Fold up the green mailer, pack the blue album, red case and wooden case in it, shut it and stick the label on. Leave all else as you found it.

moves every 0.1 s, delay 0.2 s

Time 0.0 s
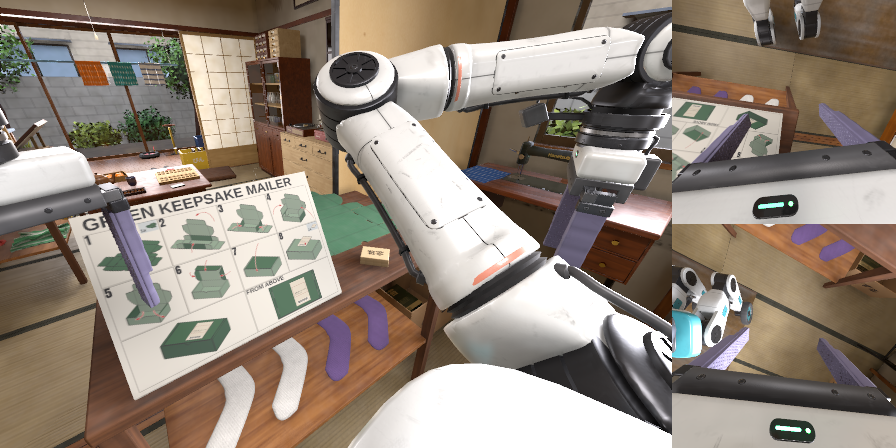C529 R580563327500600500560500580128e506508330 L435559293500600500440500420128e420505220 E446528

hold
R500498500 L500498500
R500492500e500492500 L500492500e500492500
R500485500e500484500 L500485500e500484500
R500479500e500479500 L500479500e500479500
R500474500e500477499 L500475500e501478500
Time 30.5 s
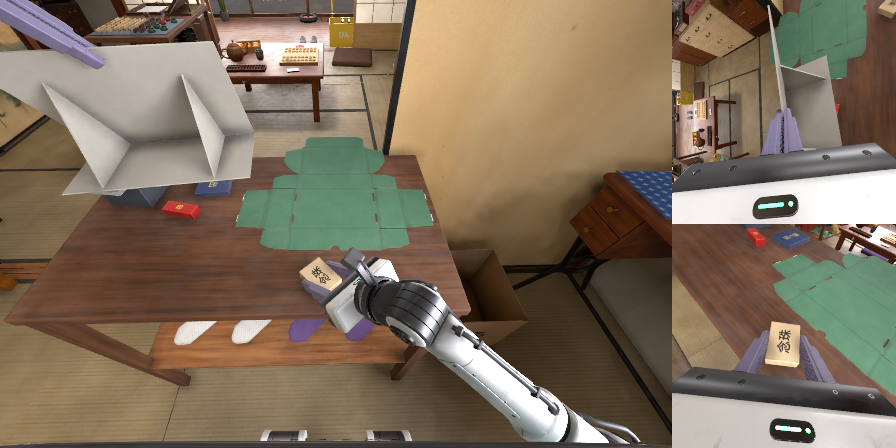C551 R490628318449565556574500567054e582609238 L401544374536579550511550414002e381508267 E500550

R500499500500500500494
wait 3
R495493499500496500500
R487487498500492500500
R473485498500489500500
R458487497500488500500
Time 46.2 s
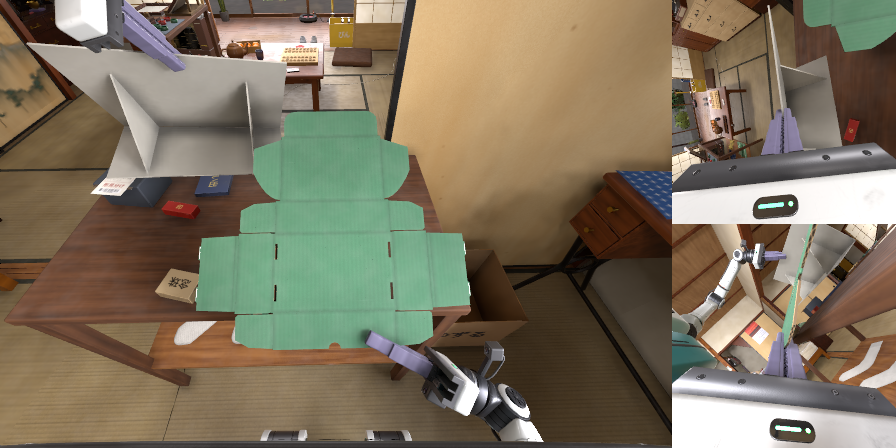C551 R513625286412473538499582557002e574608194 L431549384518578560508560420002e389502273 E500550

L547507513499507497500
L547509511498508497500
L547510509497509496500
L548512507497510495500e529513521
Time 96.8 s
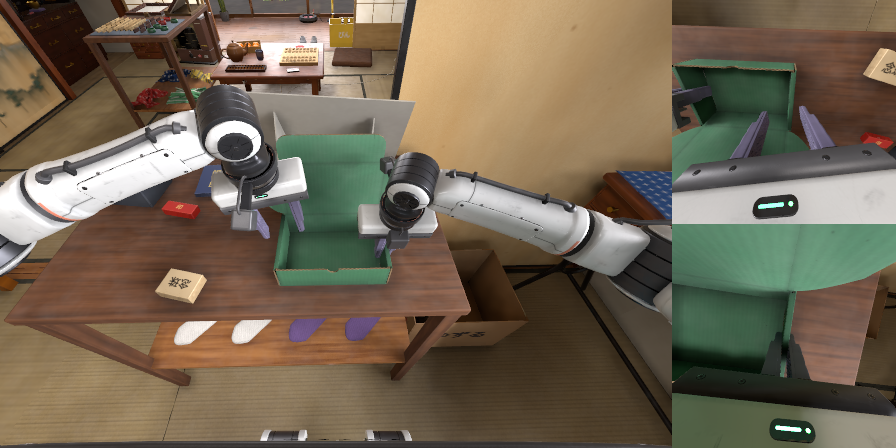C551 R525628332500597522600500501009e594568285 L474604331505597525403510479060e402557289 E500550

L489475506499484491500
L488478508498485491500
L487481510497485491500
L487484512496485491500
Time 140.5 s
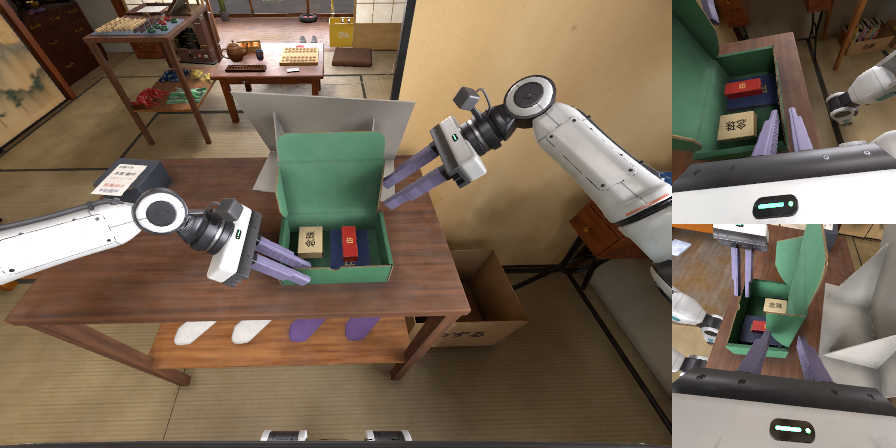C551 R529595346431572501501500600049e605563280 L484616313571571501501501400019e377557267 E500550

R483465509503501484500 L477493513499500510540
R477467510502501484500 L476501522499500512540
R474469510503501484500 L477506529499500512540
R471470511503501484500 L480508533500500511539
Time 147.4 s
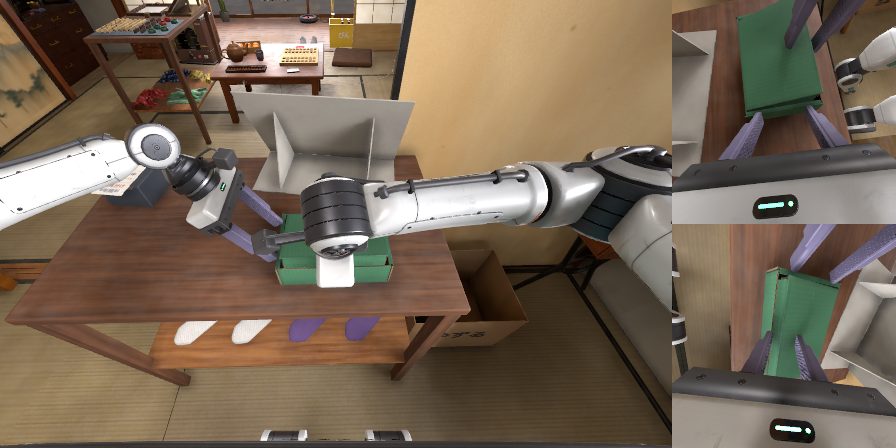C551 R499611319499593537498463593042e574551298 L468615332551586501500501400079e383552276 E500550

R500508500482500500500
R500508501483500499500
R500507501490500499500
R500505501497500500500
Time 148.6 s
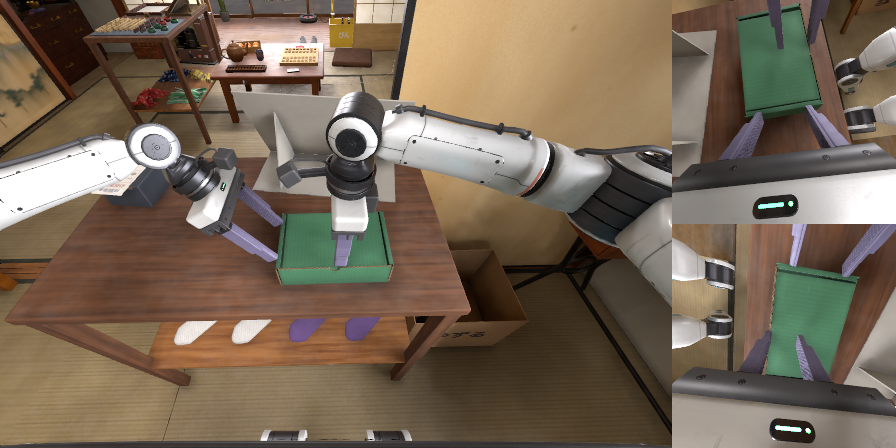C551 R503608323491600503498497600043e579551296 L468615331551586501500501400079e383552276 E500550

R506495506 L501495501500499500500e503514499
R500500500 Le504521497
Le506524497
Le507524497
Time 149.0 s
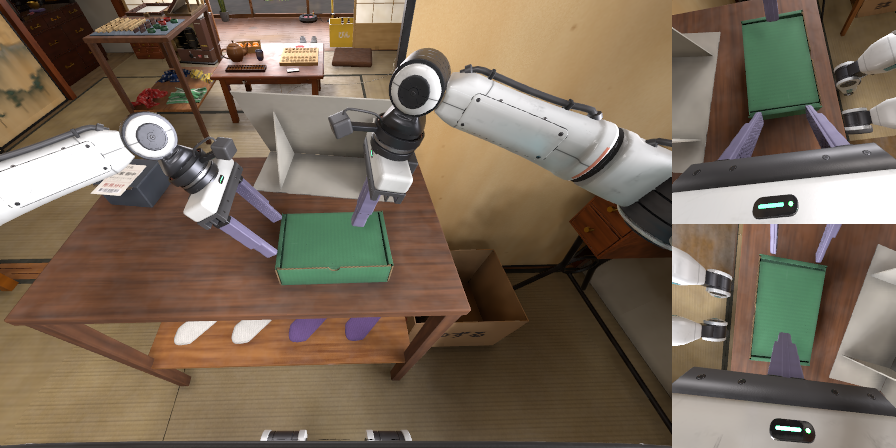C551 R510601331479598503498497600000e589549293 L468611332550586501502500400080e384556275 E500550

Le508524496
Le510524497
Le511524497
Le513524497
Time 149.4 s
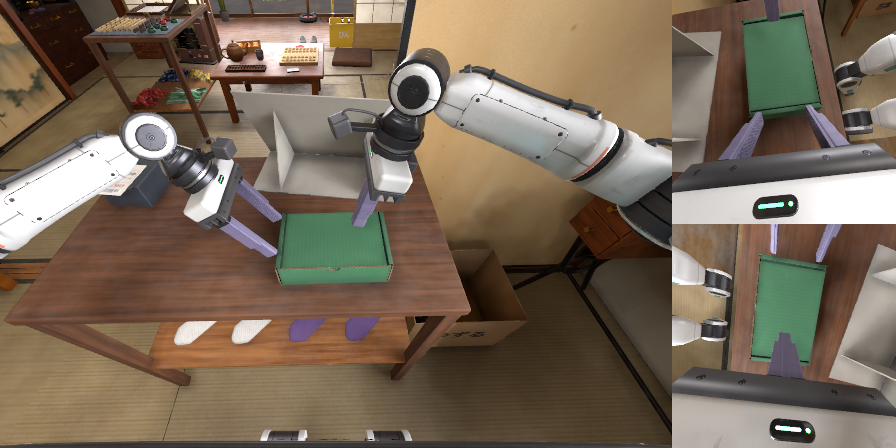C551 R510601332479598503498497600000e589549293 L468612332550586501502500400080e386564274 E500550

Le515523497
R505497506500500502500 L498498500500500503460e513515501
R517488520499500506500 L493493501501500510460e508496511
R526481529499499509500 L487488504503500516460
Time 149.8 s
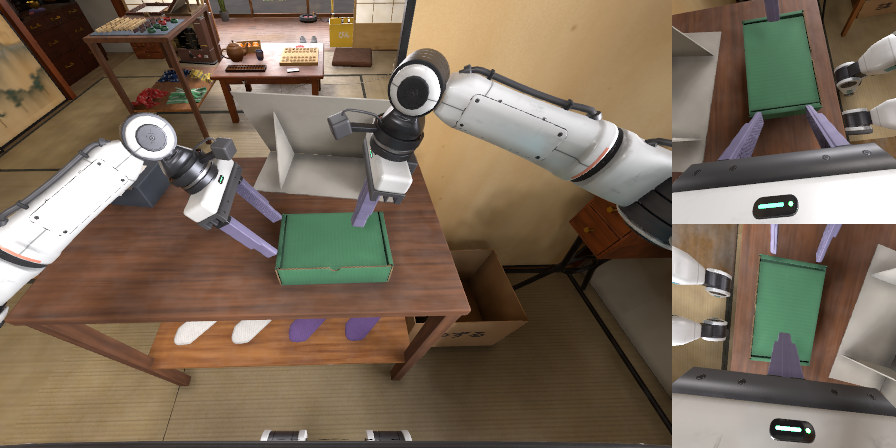C551 R510601331479598503498497600000e589549293 L468612332550586501502500400080e392575273 E500550

R523481526500499509500 L480487506505500518460
R514488517500500506500 L472489507507500517500
R506494508 L466491508509500515500
L463492509510501514500
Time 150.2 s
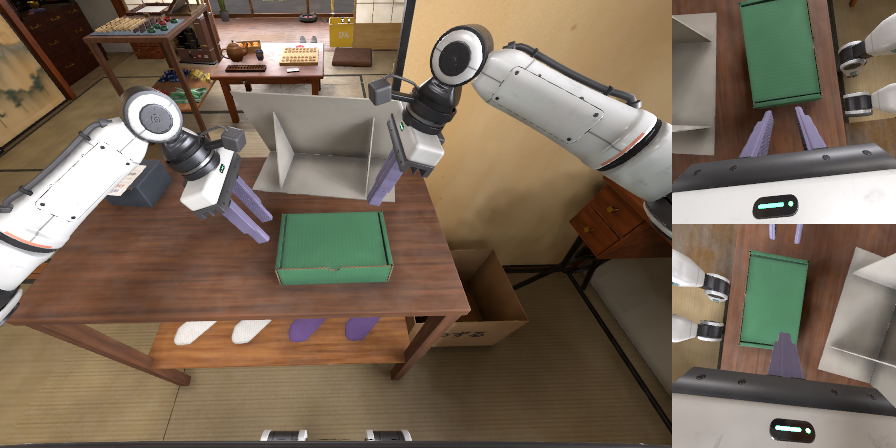C551 R519594341468595502498497600000e594548291 L463607333532595505502505400040e394571278 E500550

R500500500 L460493509512501513500
L457494509513501512500
L454496509514502511500
L453497510515502509500e471489469
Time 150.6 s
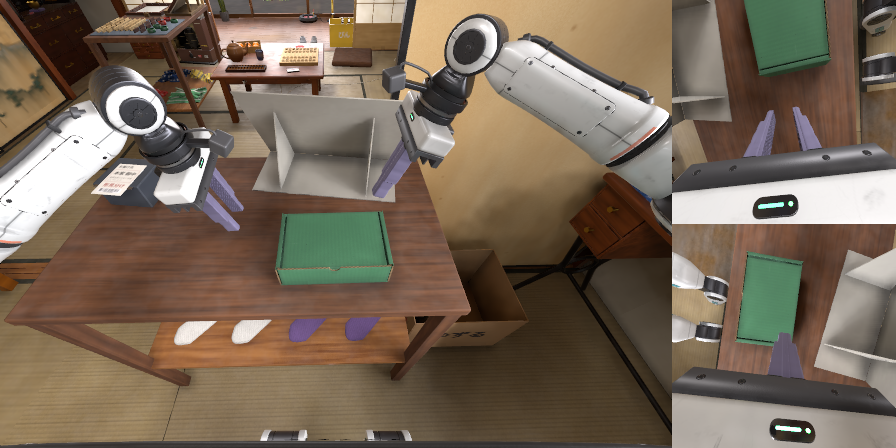C551 R520593343466594502498497600000e595548291 L447603337511597521499521402034e388566275 E500550

L452498510516503507500e471492462
L451500510517503506500e471491455
L451502510517503504500
L451502510517504503500
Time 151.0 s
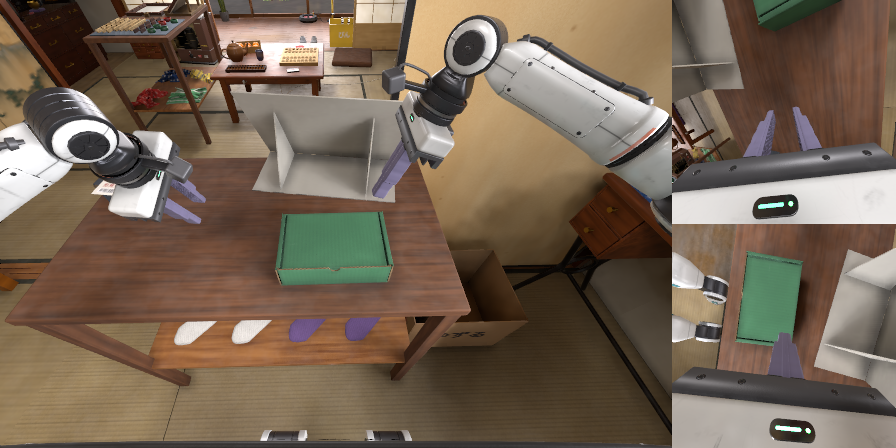C551 R520593343466594502498497600000e595548291 L426602342499590543491542410034e376562262 E500550

L452503509517505501500
L454503509517506500500
L455503509518506498500
L457504509517506497500
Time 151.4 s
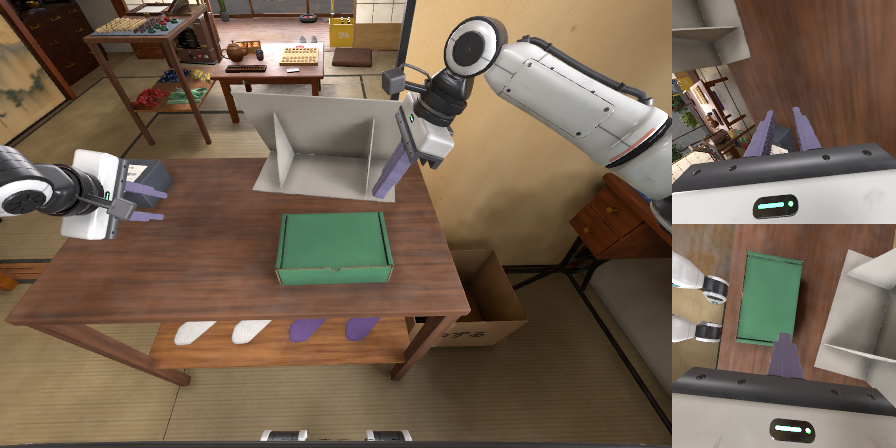C551 R520593343466594502498497600000e595548291 L404604346499577564484563424034e364552240 E500550

L460505509516507495500
L463507509516508494500
L463506509516508494500
L466505509515508493500
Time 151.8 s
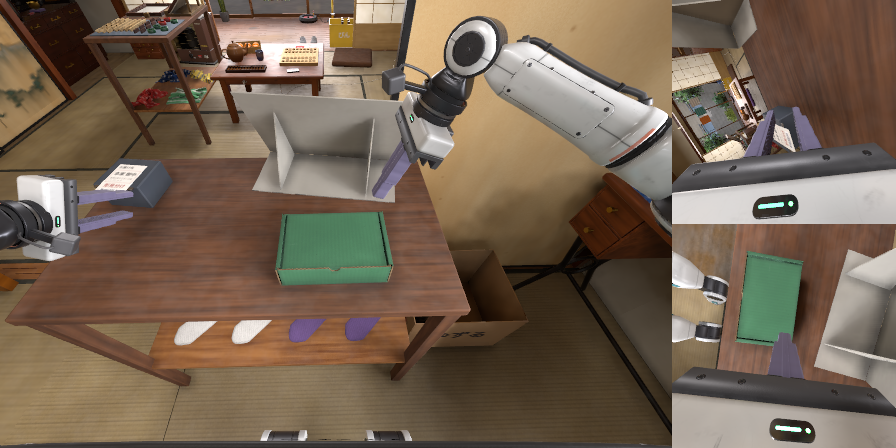C551 R520593343466594502498497600000e595548291 L385606350509558581481581444034e361538228 E500550

L470506509514509491500
L474507510513510490500e506544512
L477506511511510490500e511550518
L482507509508509490500
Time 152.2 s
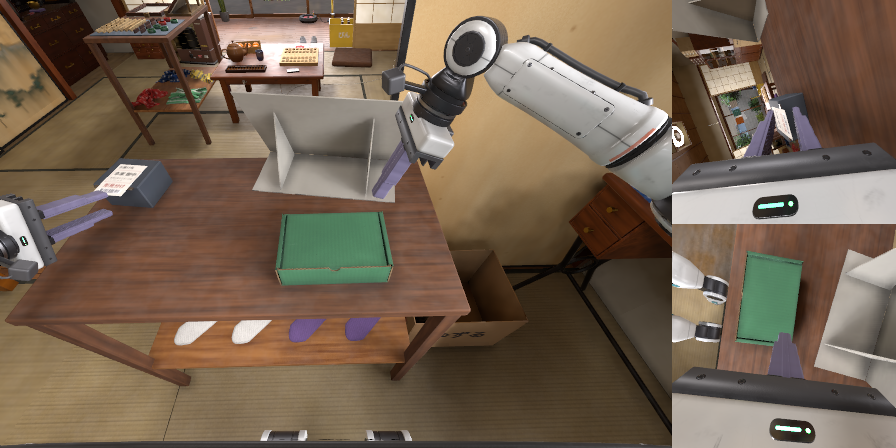C551 R520593343466594502498497600000e595548291 L370609354525537590485593466034e362544230 E500550

L491503508506507491500
L497502506503505494500
hold
L499500501
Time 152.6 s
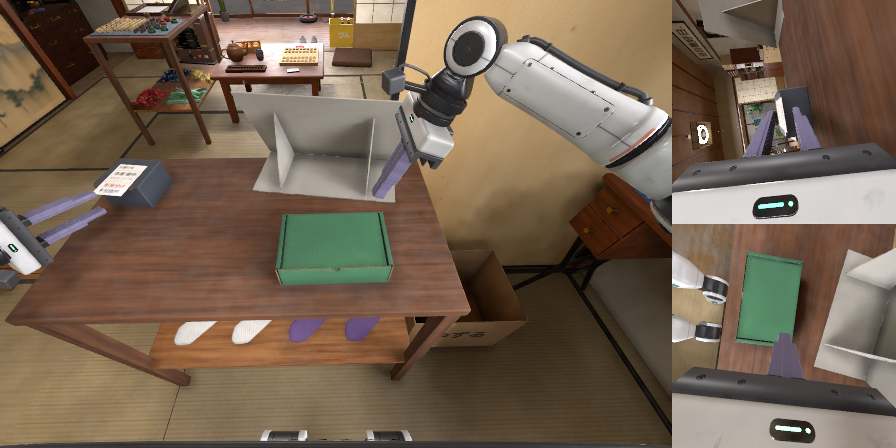C551 R520593343466594502498497600000e595548291 L363611358542520589496598480034e367563240 E500550

hold
hold
L500501511
L501502521
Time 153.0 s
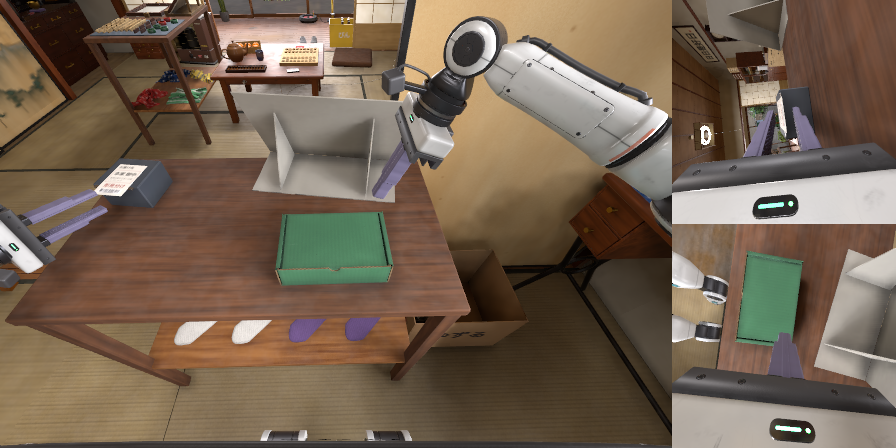C551 R520593343466594502498497600000e595548291 L363611359544518588498598481034e369565243 E500550

L503503521
L502502514
L500501507
L500500504
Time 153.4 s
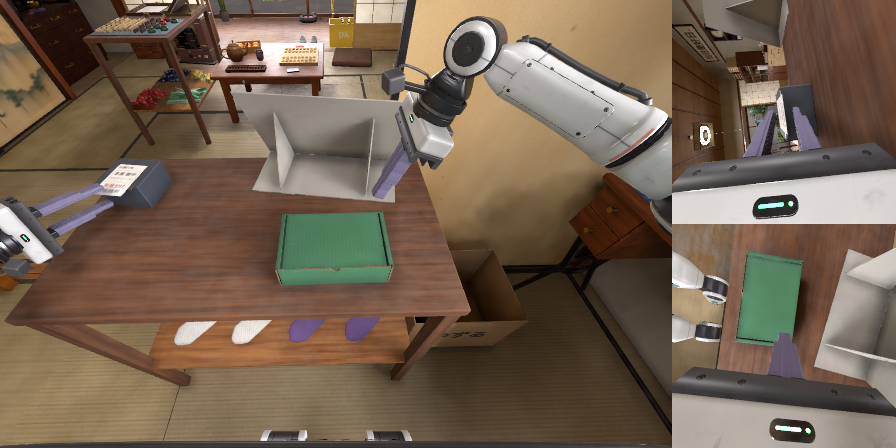C551 R520593343467594502498497600000e595548290 L363612365544518588498598481034e373568250 E500550

hold
hold
hold
L500501500500500499466
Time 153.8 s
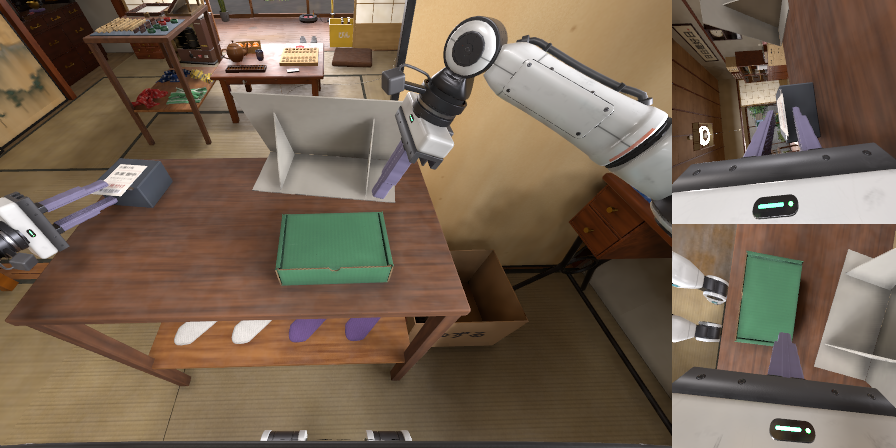C551 R520593343466594502498497600000e595548291 L363612367544518588497598481034e374569253 E500550

L500500500
L500500500500500500500
hold
hold
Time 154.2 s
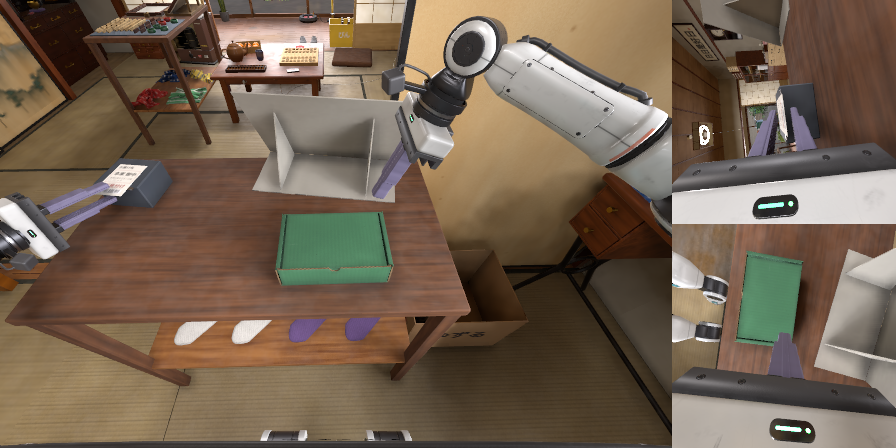C551 R520593343466594502498497600000e595548291 L364612367544518588498598481015e374569253 E500550

hold
hold
hold
L500499497
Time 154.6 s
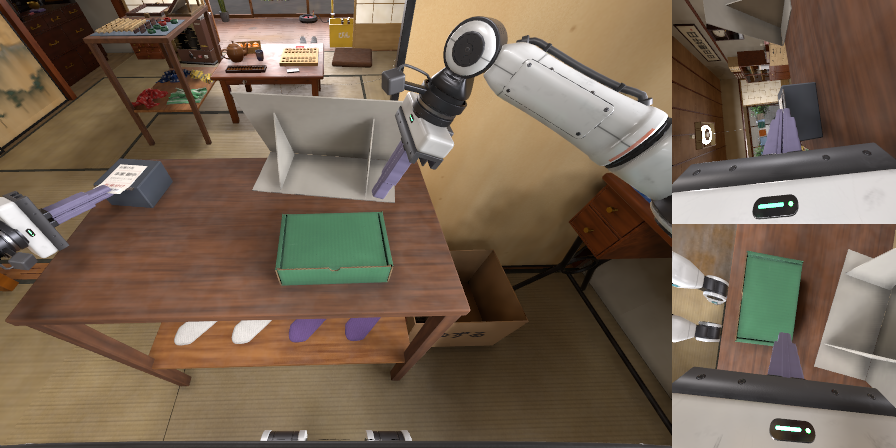C551 R520593343466594502498497600000e595548291 L363611368544517588498598482000e374569253 E500550

L500491494
L504477491
L512468490500500500500
L527475486502500500500
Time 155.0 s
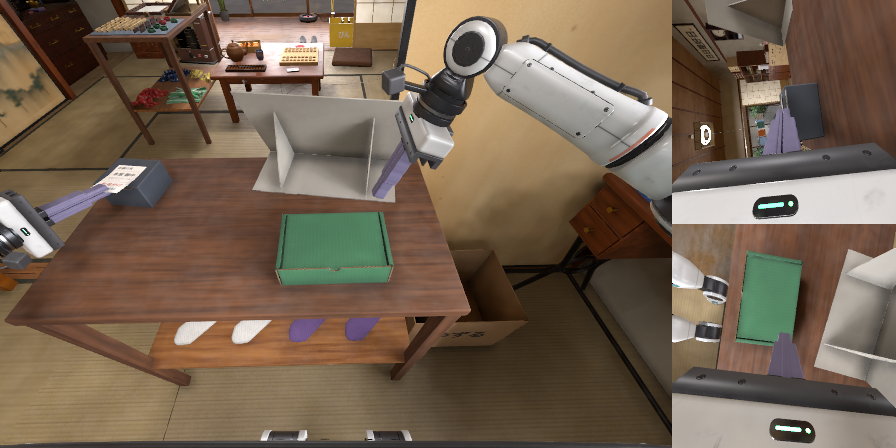C551 R520593343466594502498497600000e595548291 L364608366544518588498598481000e372567250 E500550

L541486481503500500500
L548494477503500500500
L549497476503500500500
L549500475
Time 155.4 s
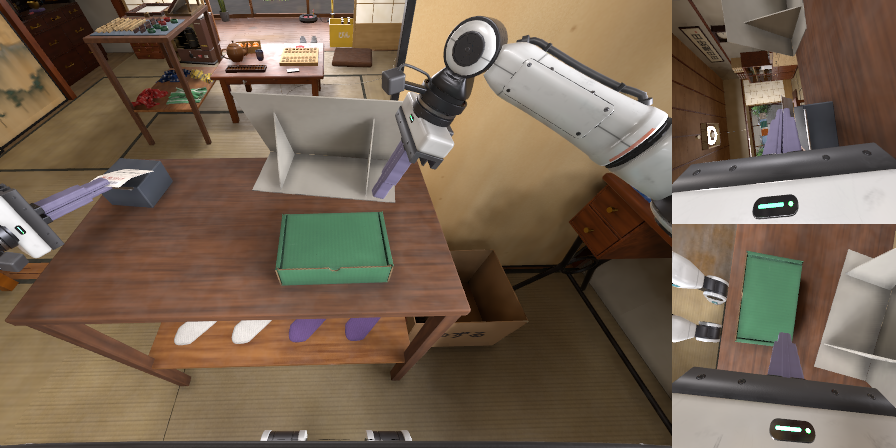C551 R520593343466594502498497600000e595548291 L377599359543515589498599484000e364556235 E500550

L549502475501500499500
L548503476501500499500
L548503477502500500500
L548502479
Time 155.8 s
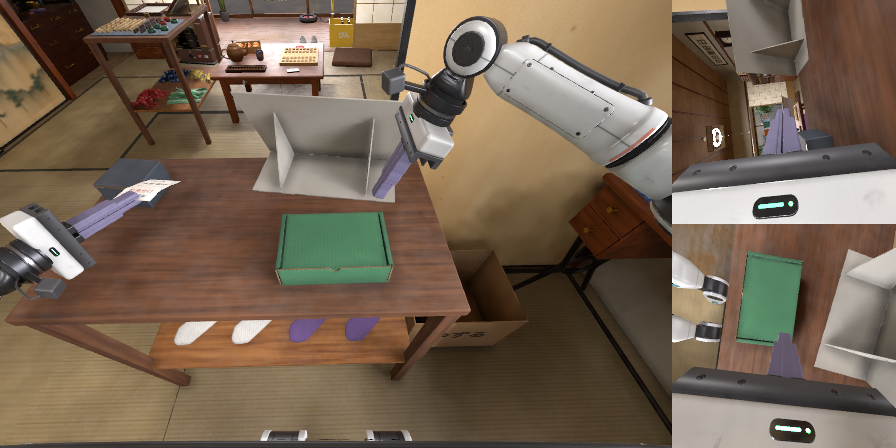C551 R520593343466594502498497600000e595548291 L398600348542514590499599486000e362546228 E500550

L548502480501499500500
L549502481
L549502482500499500500
L550502483e505529495
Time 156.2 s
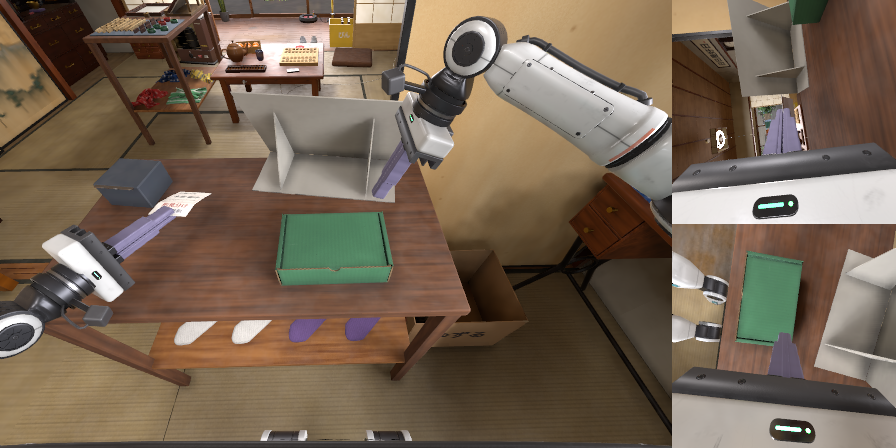C551 R520593343466594502498497600000e595548291 L419601338541512590499599487000e361545227 E500550

L550501485500499500500e508535497
L551501487
L551501488499499501500
L551500490499499501500
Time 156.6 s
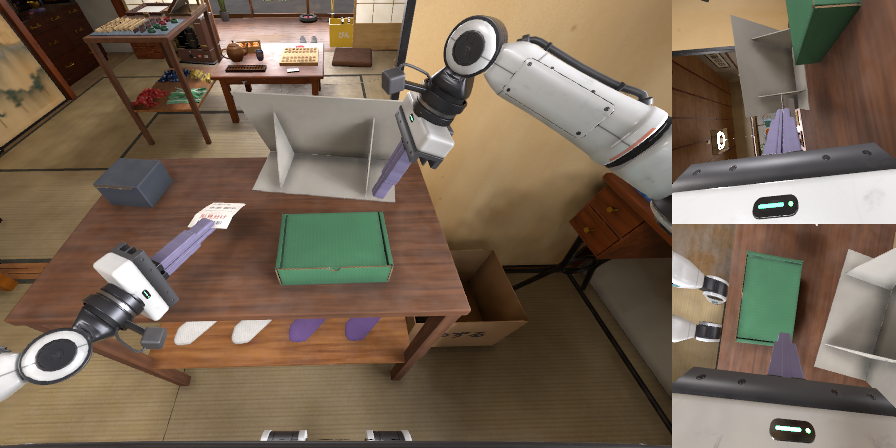C551 R520593343467594502498497600000e595548291 L441601331539512591500599487000e364558225 E500550

L552500491499499501500
L552500492499499500500
L552500493498499500500
L552500495498499501500
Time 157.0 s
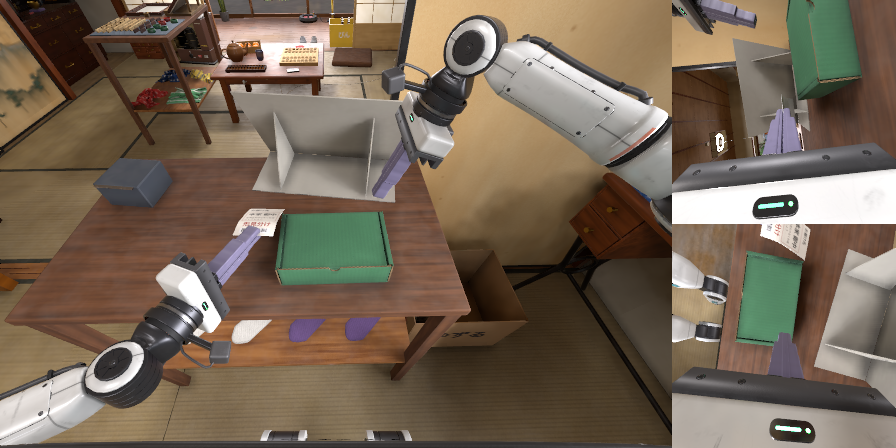C551 R520593343467594502498497600000e595548291 L464601326537513592500599486000e373579226 E500550

L552499496498498501500
L552499495498498500500
L550498495498499500500
L541499495498499500500
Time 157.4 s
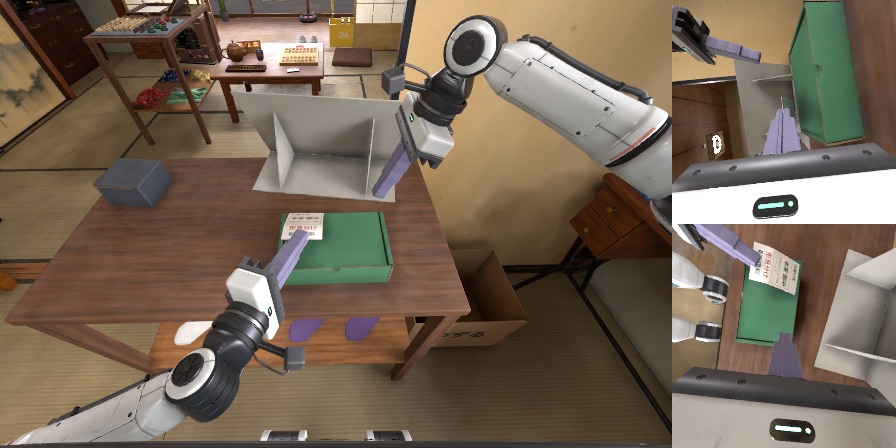C551 R520593343467594502498497600000e595548291 L487601324534516593500599483000e393599232 E500550

L529499496499499500500
L515500498
hold
L500500500
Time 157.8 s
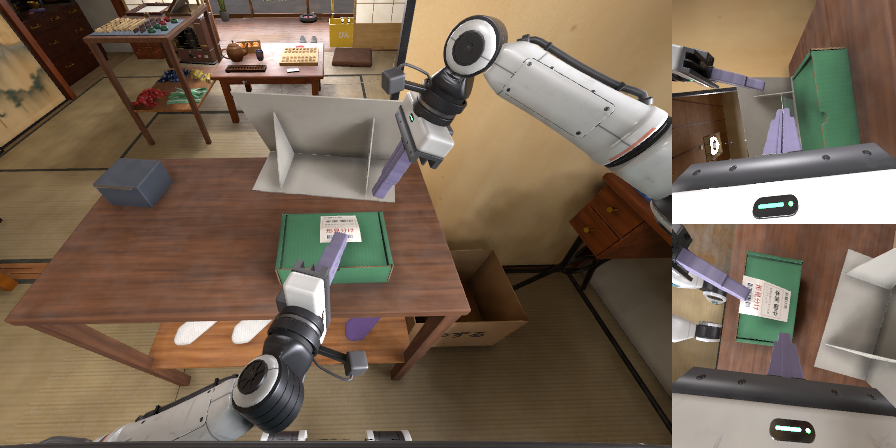C551 R520593343466594502498497600000e595548291 L503600322532518593500598481000e414609236 E500550

hold
R498501500 L500502499
R485508499500500498500 L501513498502500500500e493497505
R472516498500500495500 L502524497503500500500e489494509
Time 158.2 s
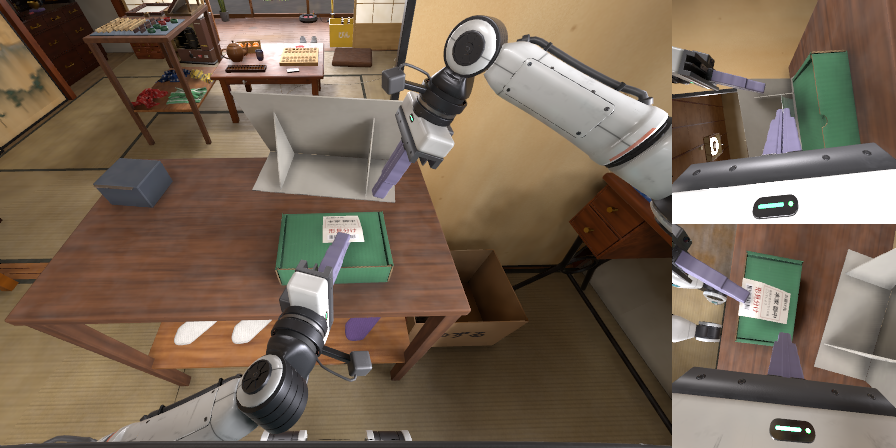C551 R520593343466594502498497600000e595548291 L504600322532518593500598481000e414609236 E500550

R467521498500500494500 L500523499503500500500e492496506
R469523498501500494500 L500516499
R477528499501500494500 L500509499
R484532500501500495500 L500504500
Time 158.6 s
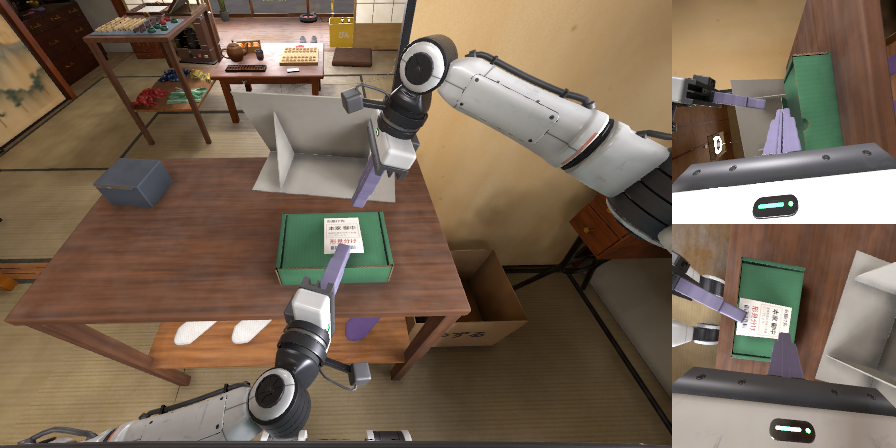C551 R509600343473596502498498600000e586549294 L504609321532514594500599485000e411608238 E500550

R492526500500500497500
R497517500 L500501500499500500510
R500510500 L500500500499500500509
R500507500 L500500500500500500500
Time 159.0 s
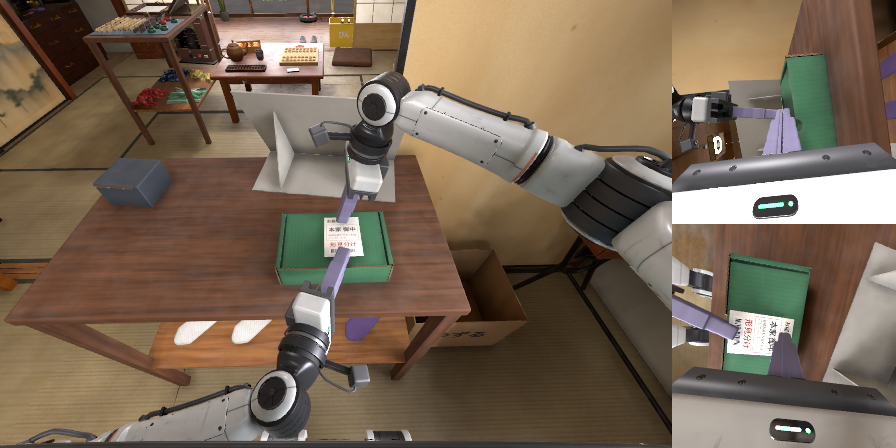C551 R503613342479598502497498600000e577553296 L504610321532515594500599484000e410608238 E500550

L500500500
L500500500
L500499500
L499498500
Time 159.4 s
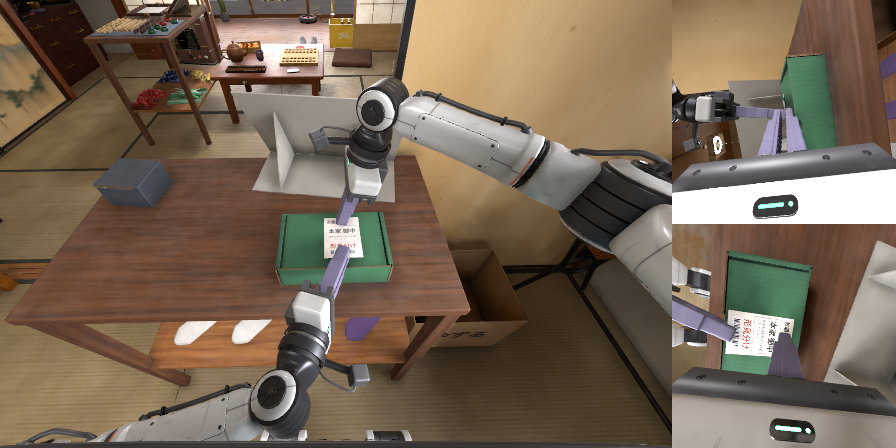C551 R503613343479598502497497600000e577554297 L504610321532515594500599484008e410608238 E500550

L497498499500502500500
L493499497500504500500
L482499492500508500500
R500506499500500500527 L470499488500512500500
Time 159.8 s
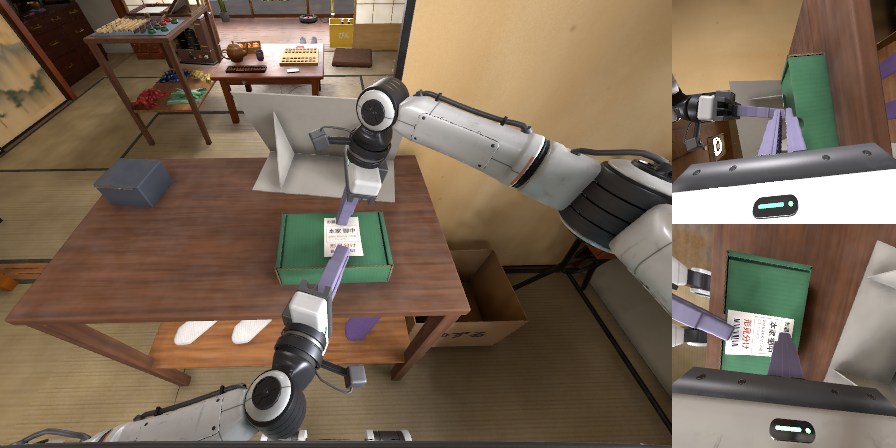C551 R503613343479598502497497600000e577554297 L503609321534515593500599484008e409607238 E500550

R500500498 L461496489500512500500
R500493494 L456492493500510500500
R501490483e510494499 L453488496500509500500
R502491473 L453485499501509500500
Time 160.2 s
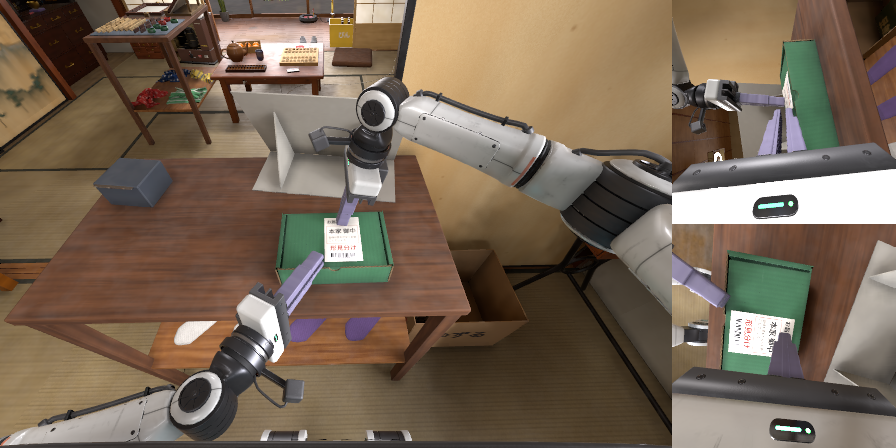C551 R503613342480598502497497600000e577554296 L489608316548515586497599484008e388595235 E500550

R502499469 L454483501501509500500
R501507471 L456483502500508500500
R500510483 L464486502500506499500
R500511494 L474490502500505499500
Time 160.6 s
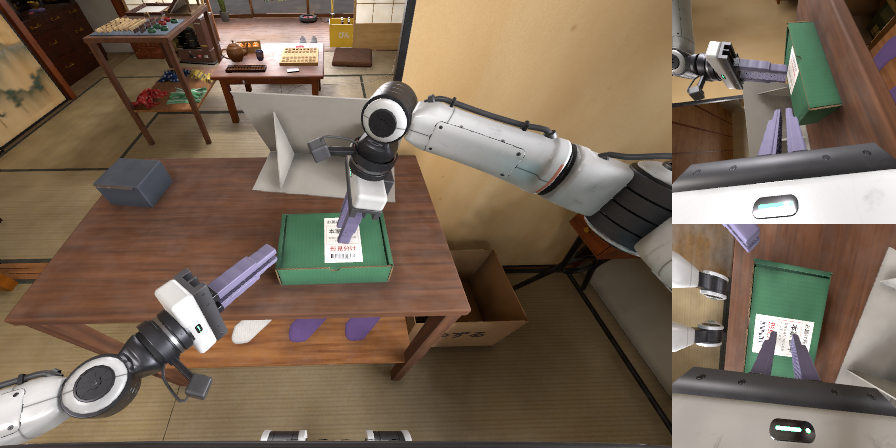C551 R503611330479598503497496600027e583553295 L468601316560515579495599486008e368568230 E500550

R500509500 L487495501
R500507500 L496498501
hold
hold
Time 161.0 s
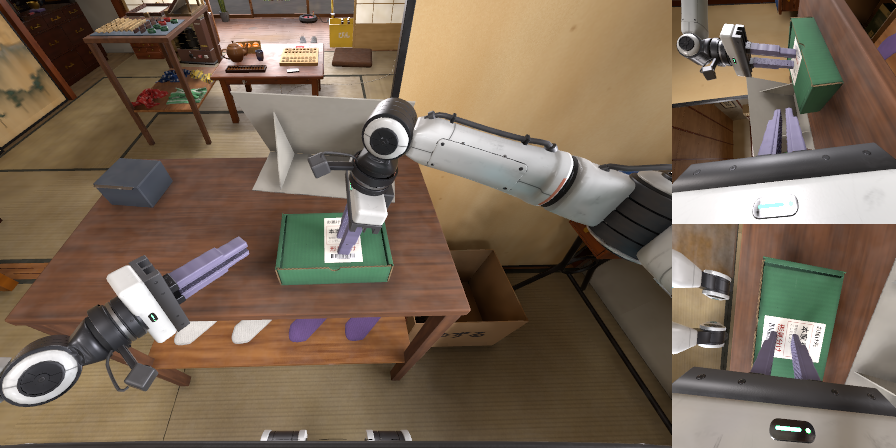C551 R503614328479598503498497600027e585556294 L459598316565515575494599486008e362550228 E500550

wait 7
L500500501
hold
hold
R500499500 L498496506495504499531
R503489500499500500533 L497492513490507499500
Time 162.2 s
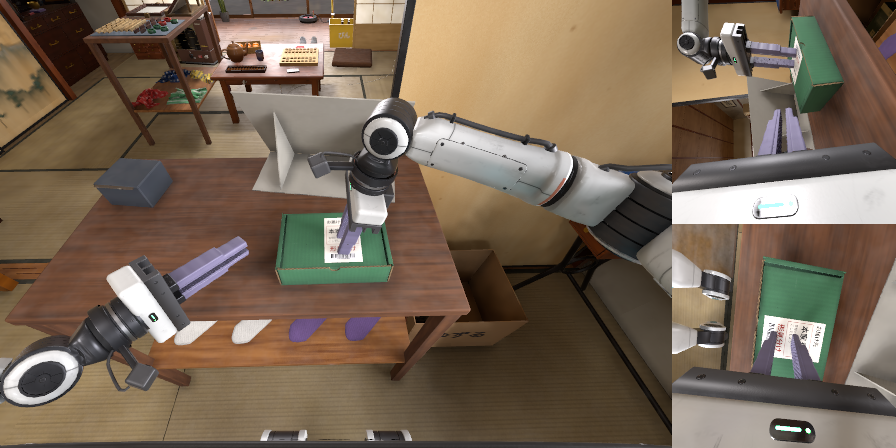C551 R503614328479598503498497600027e585555294 L459598316565514575495599486008e362550228 E500550

R516477496 L501488527491505500500
R530471491 L508486537495503500500
R530479491 L510487532497502500500e507534509
R523489493500500500500 L507491522497501500500e510536502
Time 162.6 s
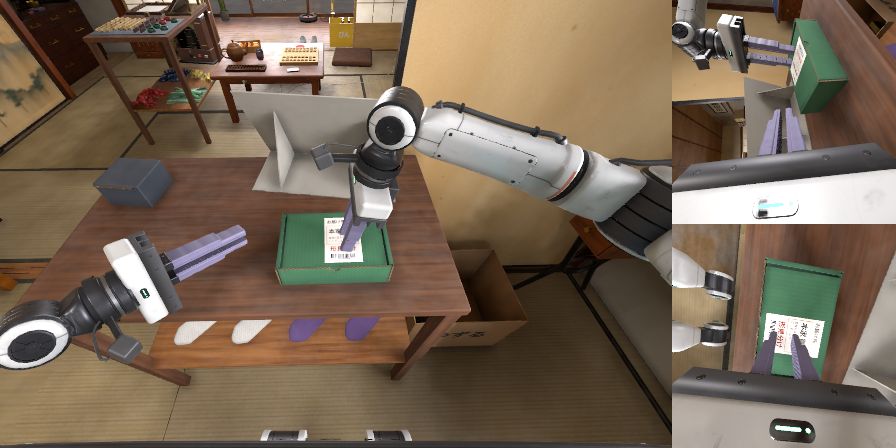C551 R506609327480598502498497600027e587553293 L459594322570521569494597476008e362548230 E500550

R519494493 L503494516497499500500e511533500
R519495494 L503493516498499501500
R520495494 L505492518497499501500
R531492491 L510487526495498501500
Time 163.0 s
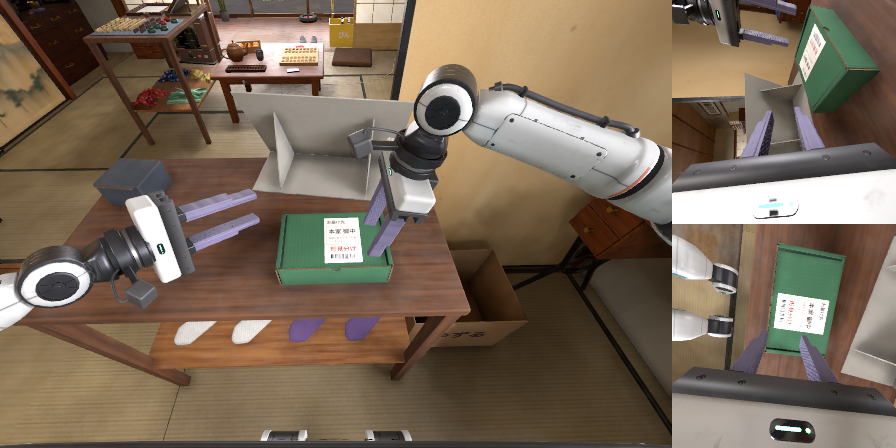C551 R517602323479598503498497600060e598551289 L463590334571524566494596472039e366564232 E500550

R543490486 L514483535493498502500
R549489484e540490468 L517480540491497503500
R550489484 L518480540490497503500
R550488485 L517480539490497503500
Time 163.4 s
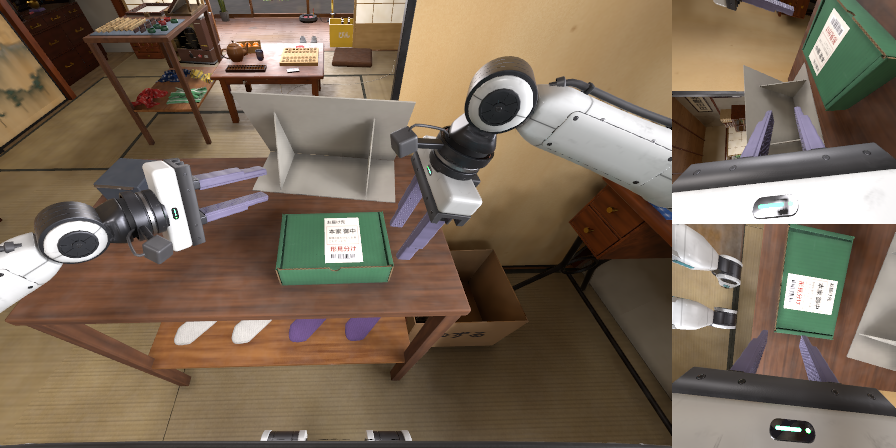C551 R534598318479598503498497600060e614548277 L468583348568532565492593463039e377577249 E500550

R548488485 L517480539489496504500
R540490487 L518480538488495504500
R529492491 L518480538487495504500
R515495495 L518481538487495505500
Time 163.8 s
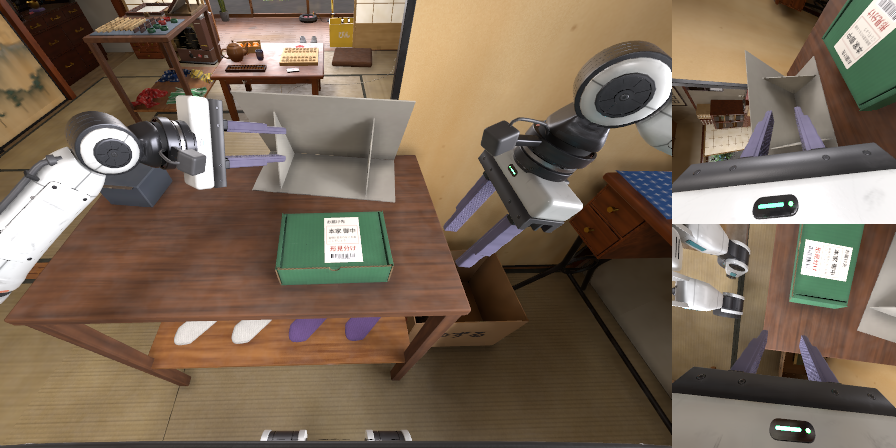C551 R553593312479598503498496600060e624545264 L475575363564544563490586450039e388576268 E500550

L518482537486495505500
L518485534485495505500
R500501501 L516489529486494505500
L511494520489495504500
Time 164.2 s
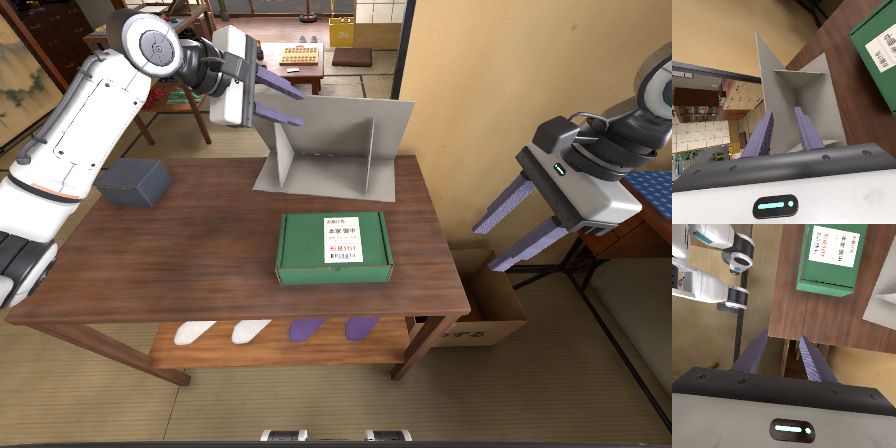C551 R561591309479598503498497600060e628543257 L483567380556561556488572432039e407563290 E500550

R500500500 L506499512492496503500
L502501506495498502500
hold
hold
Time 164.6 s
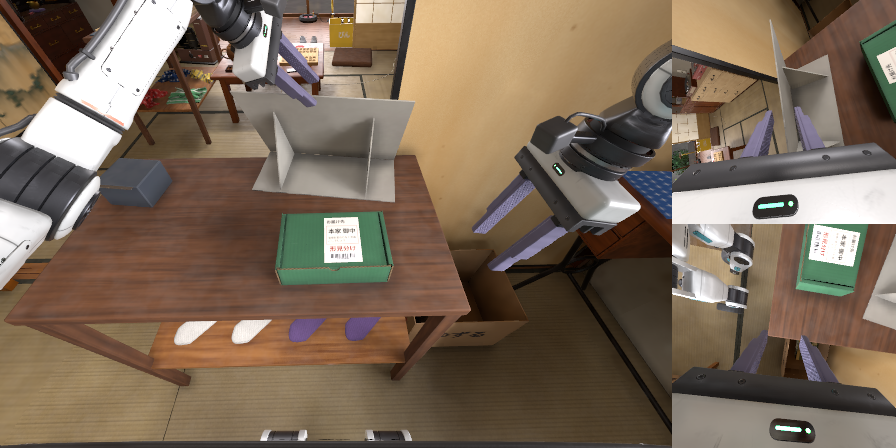C551 R561591309479598502498497600060e628543258 L489563389548574547489558419039e423548299 E500550

hold
hold
L505509505498500500500
L510517510496501500500
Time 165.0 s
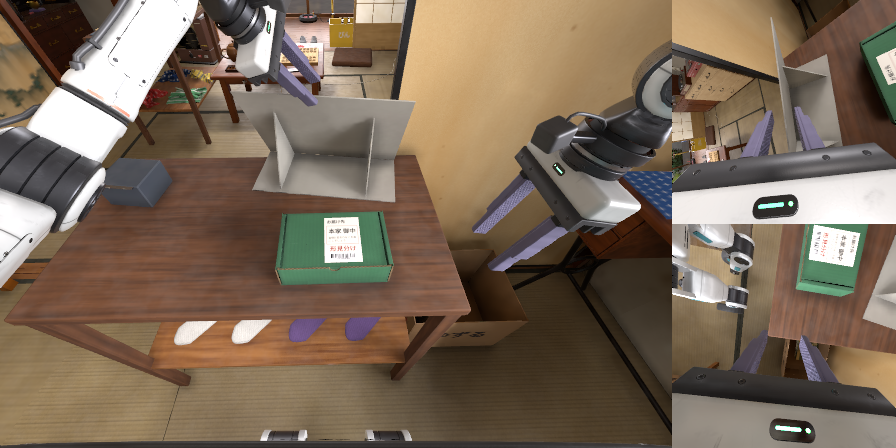C551 R561591309479598502498497600060e628543258 L489563389547575546489557418039e425546299 E500550

L512519511495501500500
L510516509496500500500
L507511505497500500500
L504506503
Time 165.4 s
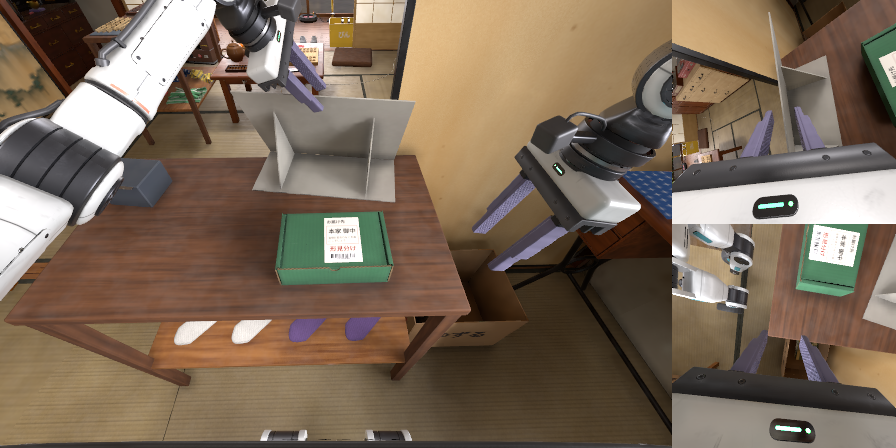C551 R561591309479598502498497600060e628543258 L492569392548578541488552415039e432544301 E500550

hold
L500501500500499500500
L499500500500499500460
hold
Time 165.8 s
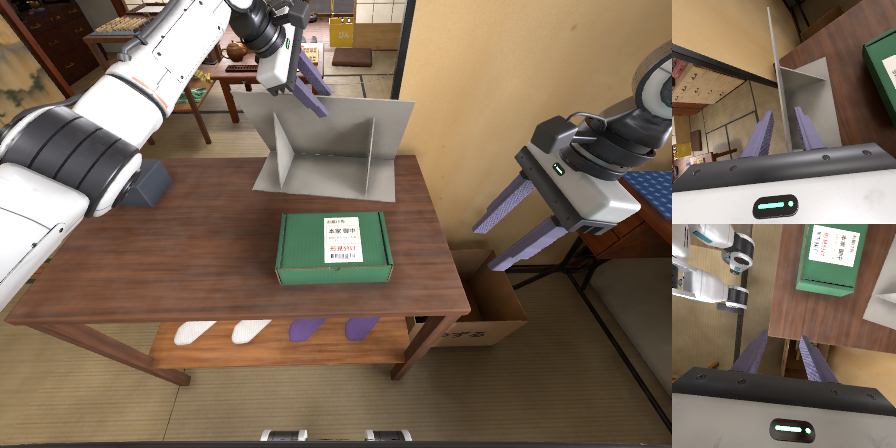C551 R561591309479598502498497600060e628543258 L495572394548579539488550414039e436542301 E500550

hold
hold
hold
hold
